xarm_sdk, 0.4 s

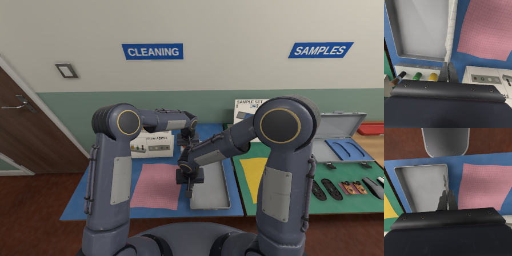R 323 0 157, 0 0 -100, -3 100 0, 3. L 516 6 157, 0 0 -100, -4 100 0, 2. Base. Camera 55 -3 804, 70 -2 -71, -2 -100 0
right.set_servo_cartesian([322.7, -0.4, 156.7, 179.8, 0.1, -178.3])
right.set_gripper_position(21)
left.set_servo_cartesian([515.8, 6.3, 157.3, 179.8, -0.3, -177.9])
left.set_gripper_position(17)
base.move(0.0, 0.0, 0.0)

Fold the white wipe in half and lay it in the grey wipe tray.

right.set_servo_cartesian([324.6, -33.8, 123.4, 179.9, 0.1, -178.3])
right.set_gripper_position(44)
left.set_servo_cartesian([517.7, -27.1, 123.6, 180.0, -0.1, -177.9])
left.set_gripper_position(0)
base.move(0.0, -0.2, 0.0)
